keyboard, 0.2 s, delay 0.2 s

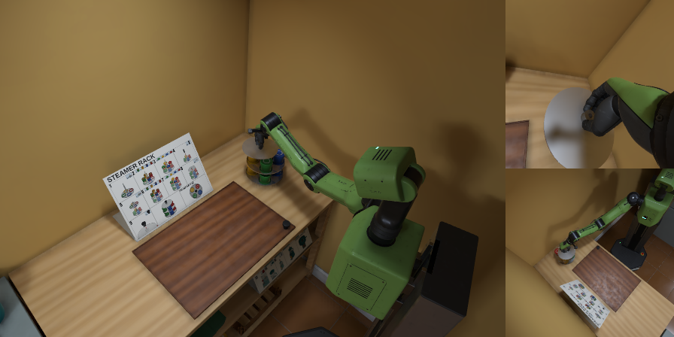R 78 1031 1247, 0 100 -1, -15 0 99, 16, tips 14 32 123, 24 61 124, 6 64 125, -10 43 56. Base. Camera 1259, 3 69 73, 100 -4 0

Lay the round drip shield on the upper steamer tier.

> d8 f11 w11 e1 x15
